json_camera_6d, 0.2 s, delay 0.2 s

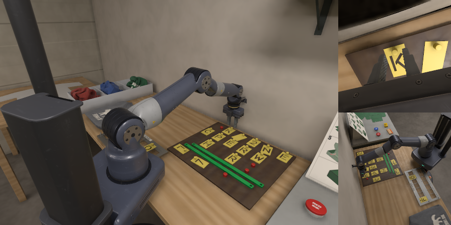R 381 71 1138, 11 85 51, 64 34 -69, 32. Base. Camera 625, -1 -89 -45
{"arm": {"position": [0.381, 0.071, 1.138], "rotation": [0.762, -0.402, 0.508, 0.638, 0.336, -0.693], "gripper": 0.032}, "base": [0.000, 0.000, 0.000]}

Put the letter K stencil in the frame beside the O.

{"arm": {"position": [0.383, 0.075, 1.142], "rotation": [0.761, -0.413, 0.501, 0.639, 0.337, -0.692], "gripper": 0.032}, "base": [0.000, 0.000, 0.000]}
